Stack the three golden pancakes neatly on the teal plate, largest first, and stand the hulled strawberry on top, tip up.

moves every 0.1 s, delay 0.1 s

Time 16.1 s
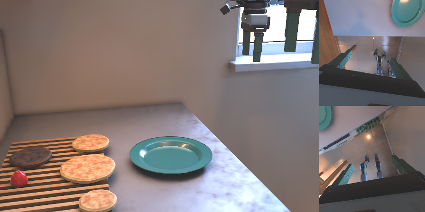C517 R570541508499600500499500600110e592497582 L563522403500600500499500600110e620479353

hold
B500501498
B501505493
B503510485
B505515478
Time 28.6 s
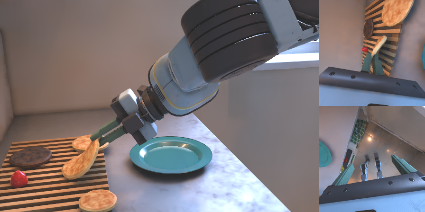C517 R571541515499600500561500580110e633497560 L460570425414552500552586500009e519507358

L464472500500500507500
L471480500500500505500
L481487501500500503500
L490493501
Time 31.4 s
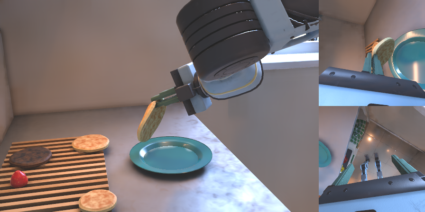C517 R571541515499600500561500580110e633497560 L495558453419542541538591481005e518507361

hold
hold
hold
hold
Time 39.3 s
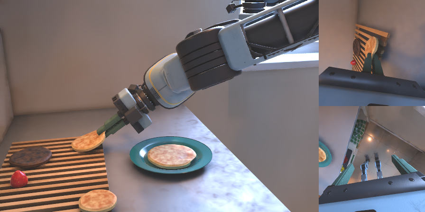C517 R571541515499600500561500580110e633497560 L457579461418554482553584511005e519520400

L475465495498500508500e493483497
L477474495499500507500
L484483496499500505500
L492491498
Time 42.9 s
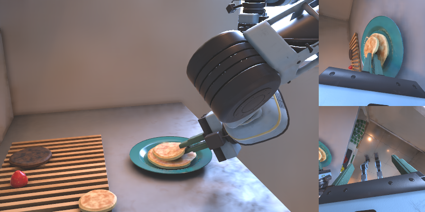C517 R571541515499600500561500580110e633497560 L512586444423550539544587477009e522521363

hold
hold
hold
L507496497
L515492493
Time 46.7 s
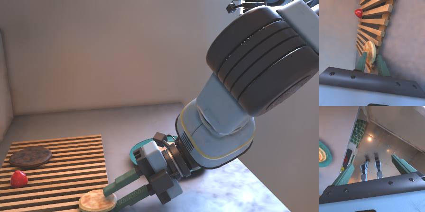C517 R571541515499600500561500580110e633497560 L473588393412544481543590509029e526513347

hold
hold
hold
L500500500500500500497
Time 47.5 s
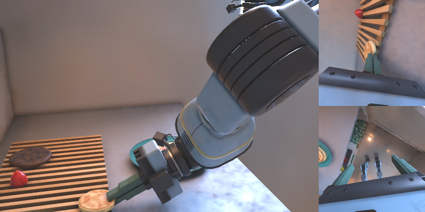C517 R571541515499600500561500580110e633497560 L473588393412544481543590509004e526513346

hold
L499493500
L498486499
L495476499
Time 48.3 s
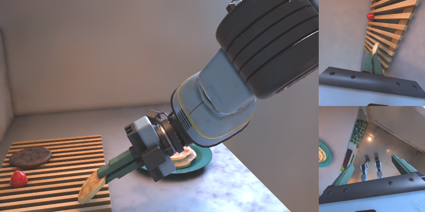C517 R571541515499600500561500580110e633497560 L469574392412544481543590509004e528506341

L491485498
L496492499
hold
hold
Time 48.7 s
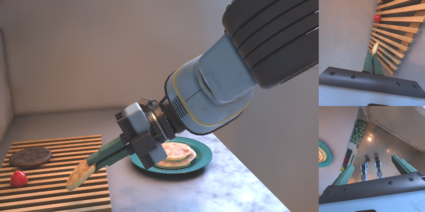C517 R571541515499600500561500580110e633497560 L465568392412544481543590509004e529503339

hold
hold
L505500508500503500500
L512500517500506500500
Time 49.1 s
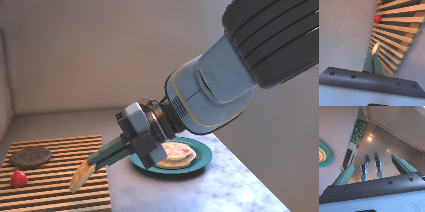C517 R571541515499600500561500580110e633497560 L466568392412544482543590509004e529503339

L520499529500510500500
L526499538500513501500e495504508
L530499543500515501500e493506512
L532499547500516501500e493509514
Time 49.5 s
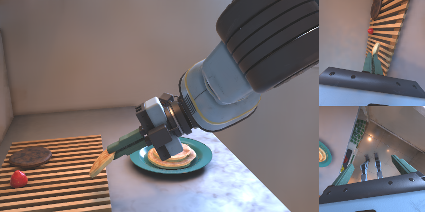C517 R571541515499600500561500580110e633497560 L475568405410543496543590502004e528505341

L532500547500516500500e493511516
L532499548500516500500e492510518
L532500547500517500500e492511520
L532499548501517501500e493511521
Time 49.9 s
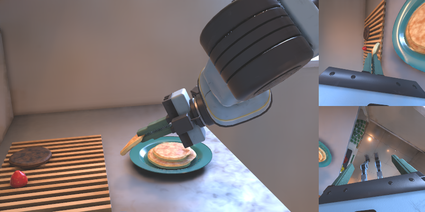C517 R571541515499600500561500580110e633497560 L489568426412543517542590491004e524509348

L532500547501516501500e493512523
L531502544500515500500
L524514531500512500500
L516523517500507500500
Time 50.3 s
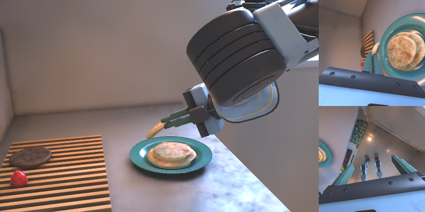C517 R571541515499600500561500580110e633497560 L502569445418542537539591482004e521514358

L514526503499503498500
L515523495498501495500
L514519493498500495500
L511517494498500495500
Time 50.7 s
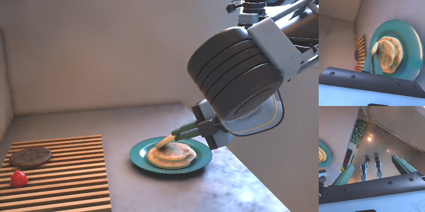C517 R571541515499600500561500580110e633497560 L508579446421546540541589479004e522520361

L506511497e499501502
L502504499499500499500
L500500500
hold
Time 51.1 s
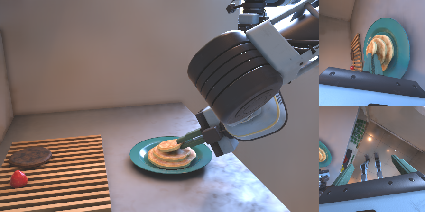C517 R571541515499600500561500580110e633497560 L511583445423550539544587477004e522521362

L499500500500500500518
hold
hold
hold
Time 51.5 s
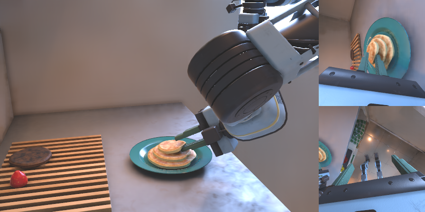C517 R571541515499600500561500580110e633497560 L510583445423550539544587477022e522521362

hold
hold
L507496496
L514492493
L520488490
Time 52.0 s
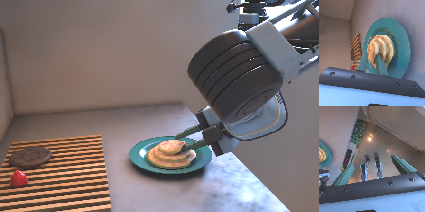C517 R571541515499600500561500580110e633497560 L511582445423550539544587477022e523521361

L523483487
L520478484502497499500
L512476482505494498503
L493484485508491496500
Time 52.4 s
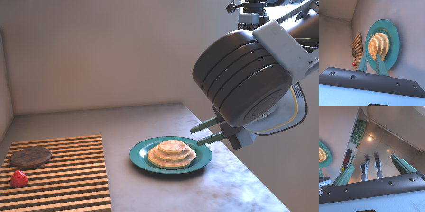C517 R571541515499600500561500580110e633497560 L520575439422550539545587479022e524520357

L475494488510489494500e502485485
L466500490511487494500e501485487
L464501491512487494504e502487488
L465502491512487494500e502489489
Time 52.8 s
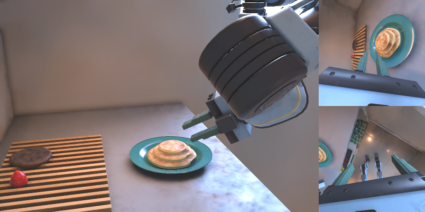C517 R571541515499600500561500580110e633497560 L512571433420551533553585499025e525515351

L465502490512487493503
L465502490511487493500
L465502490511487494500
L464502491512487494500
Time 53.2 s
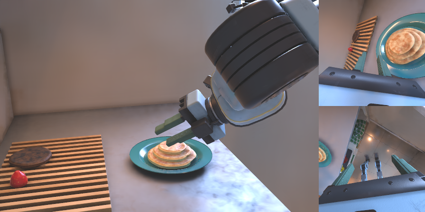C517 R571541515499600500561500580110e633497560 L497572429420553527559577524032e526511346

L464502491512487494504
L465501490511487494500
L465501490511487493500
L465502491512487493500
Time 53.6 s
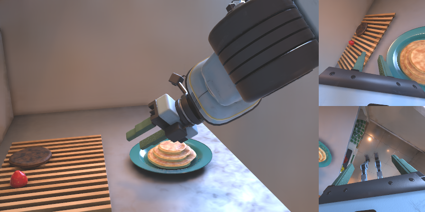C517 R571541515499600500561500580110e633497560 L482572425420556521558565548036e526508344

L465502491512487494504
L465502491511487494500e496496504
L465501491511487494500
L465501491511487494500
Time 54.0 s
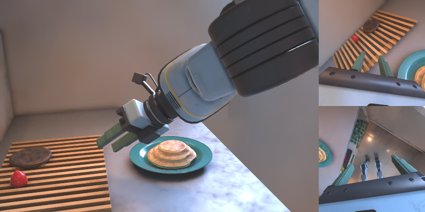C517 R571541515499600500561500580110e633497560 L467573421422561515553550569040e525507345

L465501490511487494505
L465502490512487493500
L465502491512487493500
L465502491511487494500
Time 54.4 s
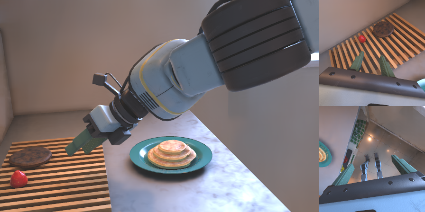C517 R571541515499600500561500580110e633497561 L451574417426566511541532585045e524507347

L466502491511487494504
L466501491511487494500
L467501491511488494500
L472501493509490495500e493500516
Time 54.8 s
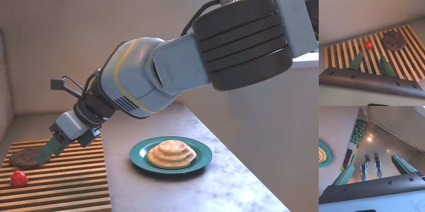C517 R571541515499600500561500580110e633497561 L436575413430571509526513596049e521509353

L480501494507492497500e495499513
L487500496504495498500
L493500498502498499500
L497501499
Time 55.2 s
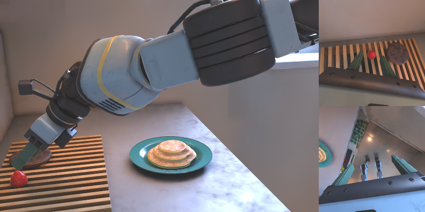C517 R571541515499600500561500580110e633497560 L427575410433574509514501599049e519509359

L499500499500499500500
hold
L500500501500500500500
hold
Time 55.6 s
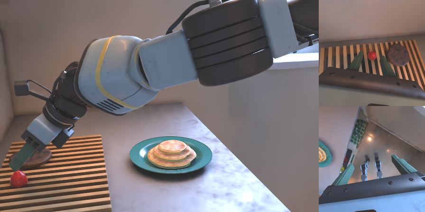C517 R571541515499600500561500580110e633497560 L426575410434574508513500599049e519509359

L500501500500500500497
L497507501500500500496
L493514502
L489521503
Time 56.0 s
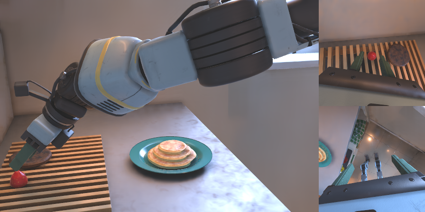C517 R571541515499600500561500580110e633497560 L425577411434574509513500599045e519511362

L488524503
L491521503
L495515501
L498508500
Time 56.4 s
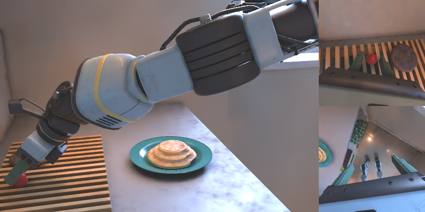C517 R571541515499600500561500580110e633497560 L421586412434575509513500599045e518516370

hold
hold
L500500500500501500497
L500500500
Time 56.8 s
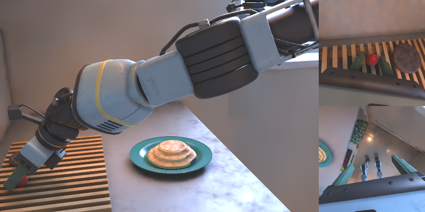C517 R571541515499600500561500580110e633497560 L421588412434574509513500599045e518516371

L500500500500500500497
hold
L500500500500500500497
hold
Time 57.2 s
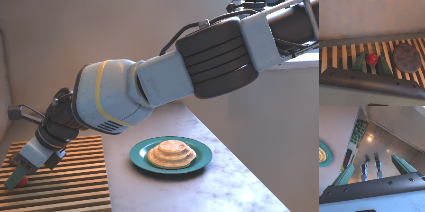C517 R571541515499600500561500580110e633497560 L421588412434574509514500599036e518516371

L500500500500500500497
hold
L500500500500500500497
hold
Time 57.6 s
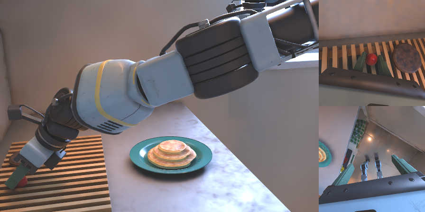C517 R571541515499600500561500580110e633497560 L421588412434574509514500599034e518516371

hold
hold
L500493500
L500485500
L502475501
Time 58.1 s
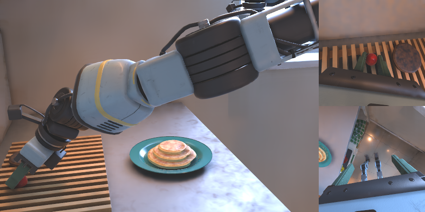C517 R571541515499600500561500580110e633497560 L421587412434575509514500599032e518516370

L505472502
L506475502
L505482502
L503491501
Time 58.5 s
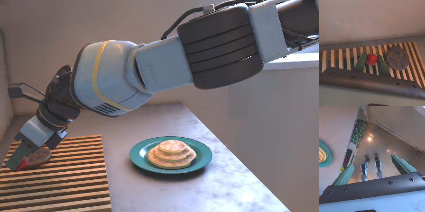C517 R571541515499600500561500580110e633497560 L422576412434574509514500599031e518511364

L500497501
hold
hold
L509500504500501500500e500495494
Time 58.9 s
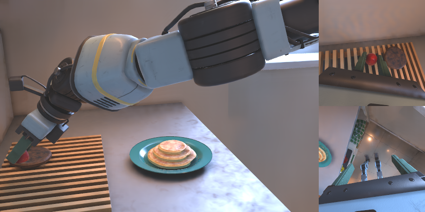C517 R571541515499600500561500580110e633497560 L423574413434574509514500599031e518510363

L519500508500503500500
L532500513500505500500
L542499518500507500500
L548500521500508500500
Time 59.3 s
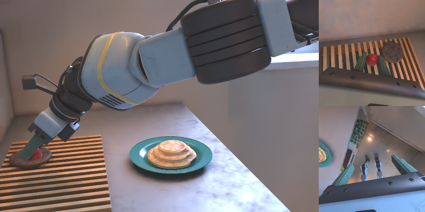C517 R571541515499600500561500580110e633497561 L431573416434574512518500598031e519508358

L550499522500508500500
L551500523500508499500
L552499523500508499500
L551500523500509500500e503498493
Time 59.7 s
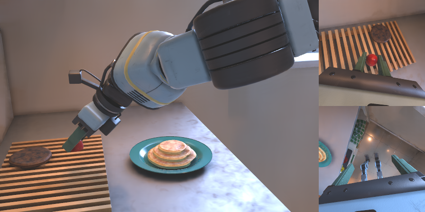C517 R571541515499600500561500580110e633497561 L452573425436574519529500596031e522508351

L551500523500509500500
L551500523500508500500
L552500522500508499500
L550499522500508499500
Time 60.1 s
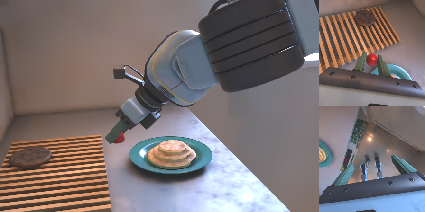C517 R571541515499600500561500580110e633497561 L474573435439574527541501591031e523508349

L550499523500508500500
L550501523500508500500e497508511
L545504520500508500500
L531513514500506500500
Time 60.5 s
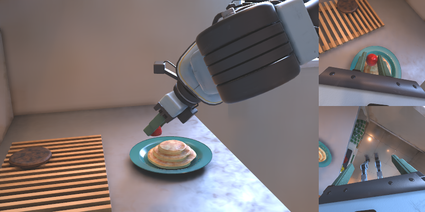C517 R571541515499600500561500580110e633497560 L496573445443574534552501586031e523512352

L518524507
L506523503
L502517501
L500508500
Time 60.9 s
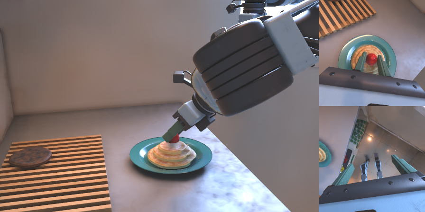C517 R571541515499600500561500580110e633497560 L505580449444574537556501583031e523517356

hold
L500500500
hold
L500500500500500500509
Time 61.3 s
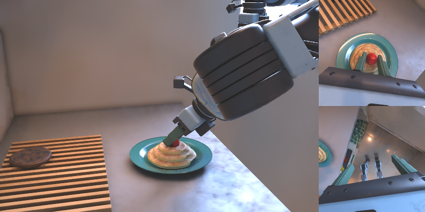C517 R571541515499600500561500580110e633497560 L505582449444574537556501583031e524518356

hold
L500500500500500500515
L500498500
L501495499
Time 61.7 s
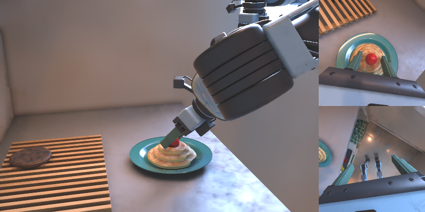C517 R571541515499600500561500580110e633497560 L505582449444574537556501583055e524518356

L504483497
L507472495499500499500
L510464493497500496500e495479493
L512460491495500493500
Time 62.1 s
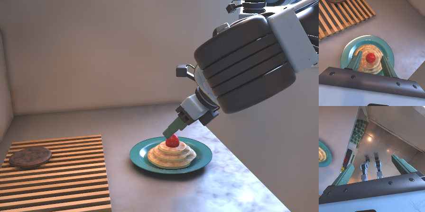C517 R571541515499600500561500580110e633497560 L507574447445576536556501583055e523516354

L514457490493500490500
L515457490492500488500
L512465492493500490500
L508476494495500493500
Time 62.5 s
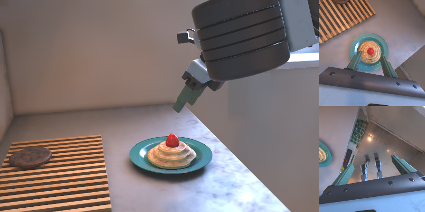C517 R571541515499600500561500580110e633497560 L513556443457585529556500583055e521506352

L505485496497500495500
L503491498498500497500
hold
hold
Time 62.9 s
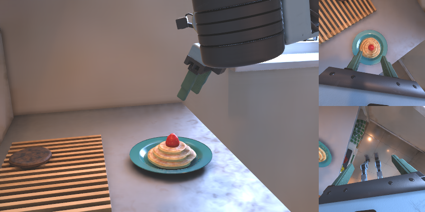C517 R571541515499600500561500580110e633497560 L515550442462589525556500583055e520502352

L500500500
hold
hold
hold
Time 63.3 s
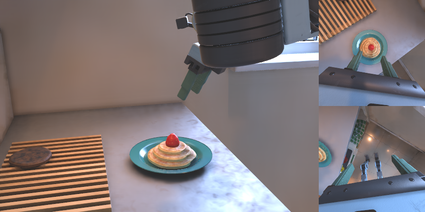C517 R571541515499600500561500580110e633497560 L515550442462589525556500583055e520502353

hold
hold
hold
hold
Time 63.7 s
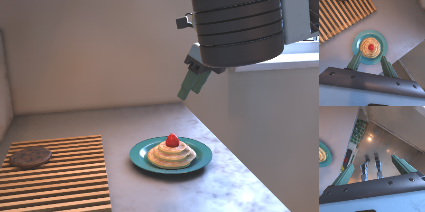C517 R571541515499600500561500580110e633497560 L515550442462589525556500583055e520502353

done
